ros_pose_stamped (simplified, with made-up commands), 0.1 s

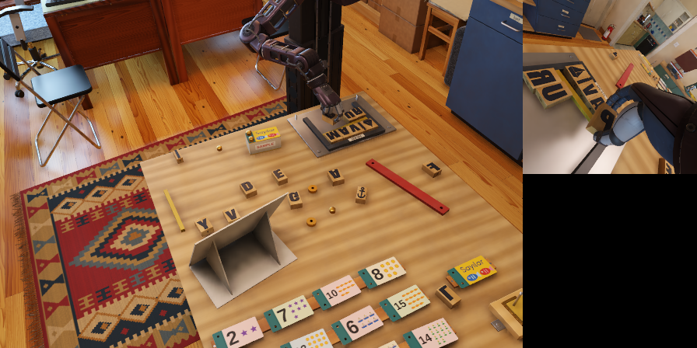R 384 -382 81, 0 0 -100, 100 10 0, 45, tips 13 10 105, 20 68 105, 5 68 105, -8 36 47, -18 35 43. Base. Camera 1248 -1262 1005, -60 40 -70, 61 79 -7
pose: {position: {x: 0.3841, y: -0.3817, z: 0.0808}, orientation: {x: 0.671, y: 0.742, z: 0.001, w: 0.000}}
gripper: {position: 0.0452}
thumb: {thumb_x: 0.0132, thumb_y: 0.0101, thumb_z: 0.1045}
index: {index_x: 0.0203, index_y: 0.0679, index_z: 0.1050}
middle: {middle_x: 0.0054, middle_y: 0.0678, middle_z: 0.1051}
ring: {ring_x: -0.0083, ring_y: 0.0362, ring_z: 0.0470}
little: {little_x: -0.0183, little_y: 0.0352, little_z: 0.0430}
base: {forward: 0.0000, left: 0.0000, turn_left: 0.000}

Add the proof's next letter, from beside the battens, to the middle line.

pose: {position: {x: 0.3768, y: -0.3532, z: 0.0778}, orientation: {x: 0.730, y: 0.684, z: -0.003, w: 0.000}}
gripper: {position: 0.0302}
thumb: {thumb_x: 0.0137, thumb_y: 0.0261, thumb_z: 0.1025}
index: {index_x: 0.0193, index_y: 0.0600, index_z: 0.1042}
middle: {middle_x: 0.0052, middle_y: 0.0600, middle_z: 0.1038}
ring: {ring_x: -0.0084, ring_y: 0.0363, ring_z: 0.0467}
little: {little_x: -0.0180, little_y: 0.0353, little_z: 0.0430}
base: {forward: 0.0001, left: 0.0000, turn_left: 0.000}
